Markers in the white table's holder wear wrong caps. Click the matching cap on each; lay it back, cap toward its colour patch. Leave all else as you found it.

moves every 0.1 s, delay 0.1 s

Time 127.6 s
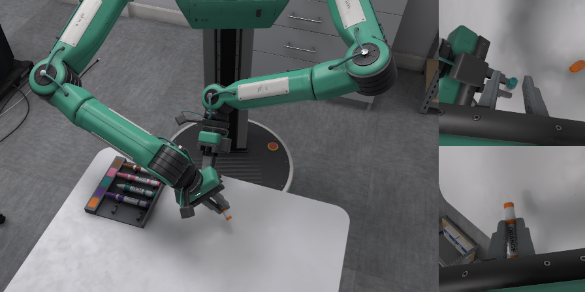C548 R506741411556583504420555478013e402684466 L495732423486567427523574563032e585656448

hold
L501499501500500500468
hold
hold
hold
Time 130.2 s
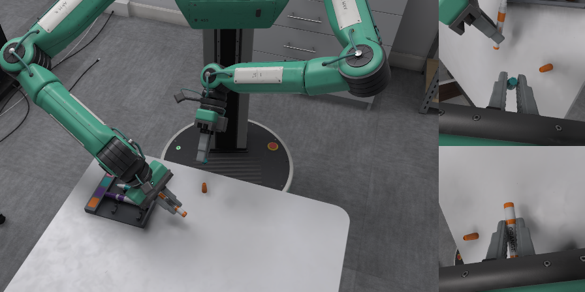C548 R473745413557581489443531424013e379680482 L491728438482567428523574563014e582657448

R443506504478479501500
R453508504482483500500
R466511503486487500500e489497518
R482514501492493501500
R493515501497497501500
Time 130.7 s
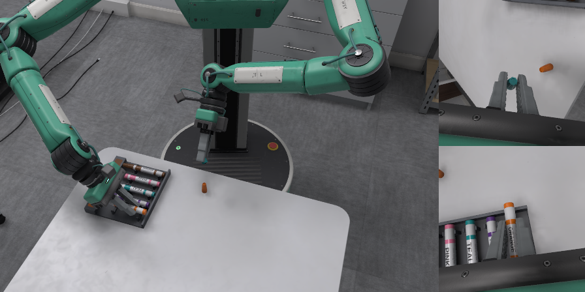C548 R447750414562577481470501405013e366677499 L491728438482567428523574563014e582657448

R500511502
R501506501500500500514
hold
hold
hold
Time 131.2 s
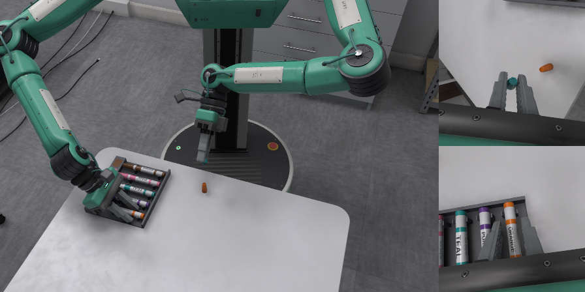C548 R446755414562576481471500404027e367679499 L492728438482567428523574563014e582657448

R501497501
R501491501
R501484501
R502481505
R504482511
R508488525
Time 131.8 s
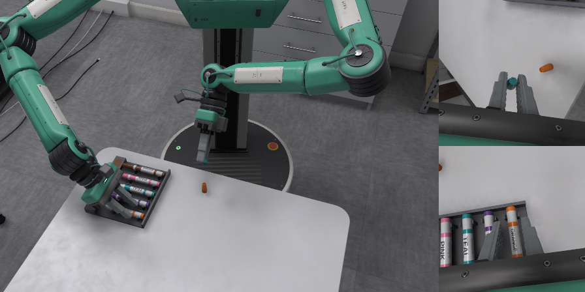C548 R447750415562577481471500404027e365676500 L492728438482567428523574563014e582657448

R512495537
R512499537
R510498529
R506499516
L501499500
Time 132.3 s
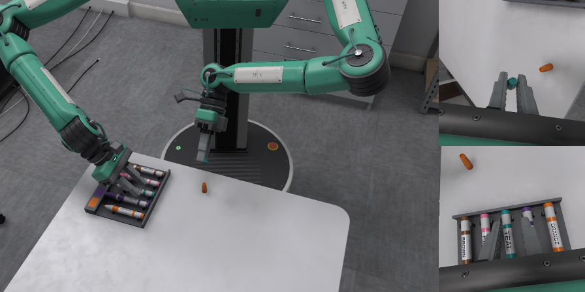C548 R451747430561577481471500404027e360672507 L492728438482567428523574563014e582657448

hold
hold
R501503501
R501509501
R501515501
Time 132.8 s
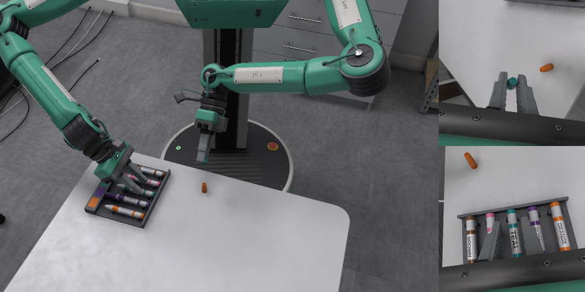C548 R452748431562577481471500404027e360672508 L492728438482567428523574563014e582657448

R501517501
R501513501
R501506501499500500473
hold
hold
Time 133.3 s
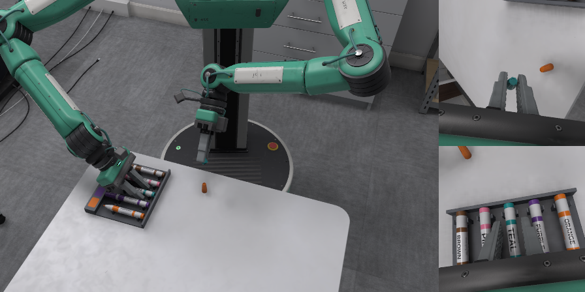C548 R452755431562576481471500404019e362675507 L492728438482567428523574563014e582657448

R500499500
R500498500
R501494501
R501488501
R502483500501501500500
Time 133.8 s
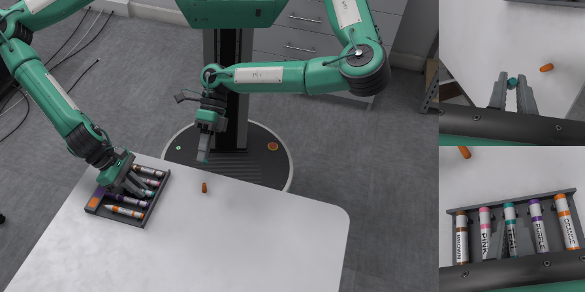C548 R452754431562576481471500404013e362675507 L492728438482567428523574563014e582657448

R506480499502502500500
R518484494507506500500
R532491489513511500500
R546494483518516500500e526514460
R554493480521520500500
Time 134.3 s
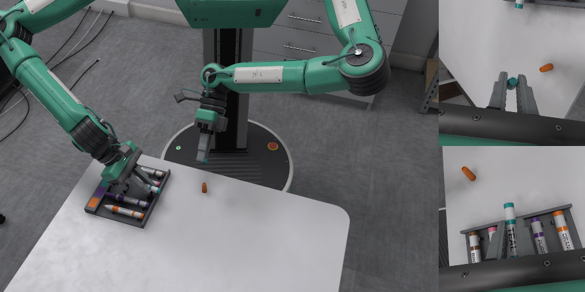C548 R459747429560578484462510408013e364675502 L492728438482567428523574563014e582657448

R557492479522522500500
R558493479522522500500 L501499500500501501500
R557493479522522500500 L500499496500502502500
R556492480522522499500 L500499491501502502500
R548493483521520499500 L500499486501503503500
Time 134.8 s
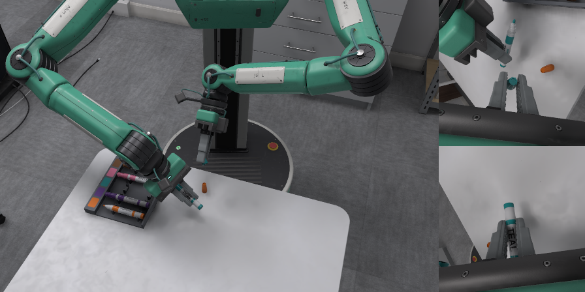C548 R489744417556583495432542440013e386684478 L491728437480567429523574563014e583656448

R538495487519518500500 L500500484501504504500e513492500
R522496492514513500500 L500500486501504503500e510492500
R509497498508508500500 L500499489501503502500e509497501
L500498494
R500499501 L500499498500501501500
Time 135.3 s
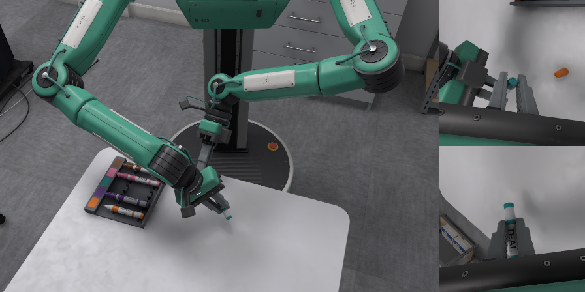C548 R506741411556583504420555477013e402686467 L491728429473567431523574563014e589654448

R500500501500500500500
hold
hold
hold
L504502497
L507505493
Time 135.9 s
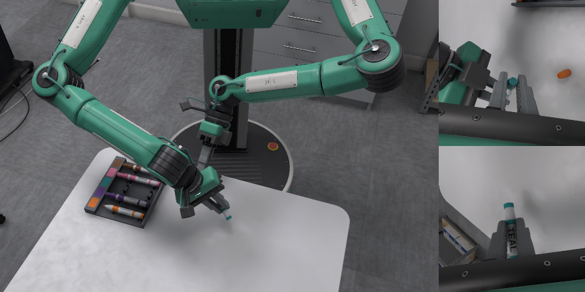C548 R506741411556583504420555478013e403686467 L491728428471567432523574563014e590654448

L508505492
L508502494
L506501496
L504501498
R500499501 L501501498
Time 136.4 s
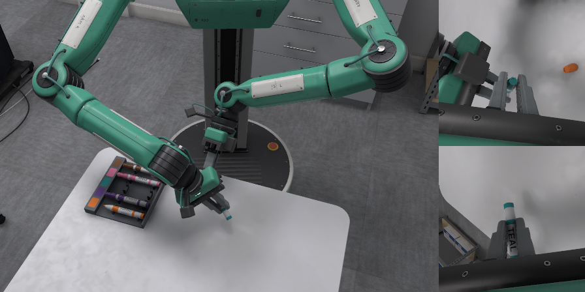C548 R506741411556583504420555478013e403686467 L495731425471567432523574563014e593654449

L498502498
L496502499
L496502500
L497500499500500500500
L499499499
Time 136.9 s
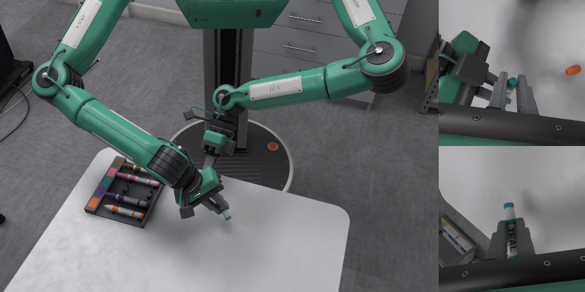C548 R506742411556583504420555477013e402686467 L494732424472567431523574563014e592655449

L500500501500499500500
L502502502499498498500
L504502499498494494500
L506503494497490492500e479500497
L507504491498493494500
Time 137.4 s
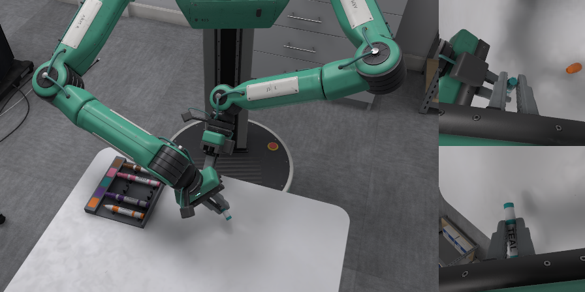C548 R506742411556583504420555477013e402686467 L495732423478567429523574563014e589656448

L510507488499497497500
R500498503501500500500 L512508486
L513508486
L512507487
L510506489
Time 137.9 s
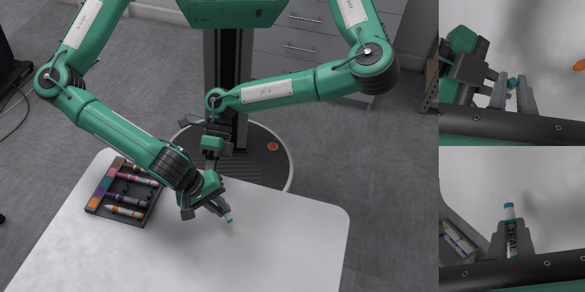C548 R507742409557582502420556478013e403687467 L496734421484567428524574563014e587655448

L505502494
L501498500
L498496504
L496495507
L497496506
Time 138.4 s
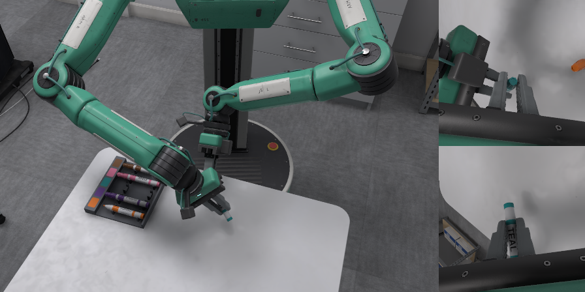C548 R507742410556583504420556478013e403686467 L495733422487567427523574564014e585656448

hold
R501500500
hold
L499498503500500501518
hold
hold
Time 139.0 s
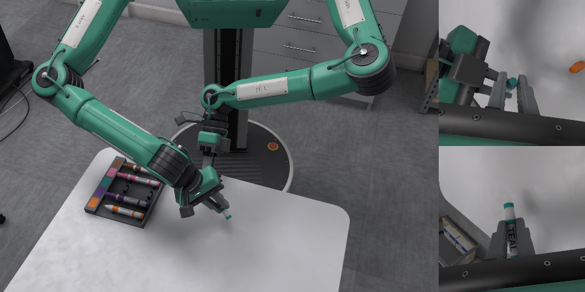C548 R506741411556583504420556478013e402686467 L495732423487567427523574564026e584656448

hold
L500498502
L497496507
L493492513e492495498
R500499501499499500500 L490490518
R498499502497497500500 L491490521500501501500
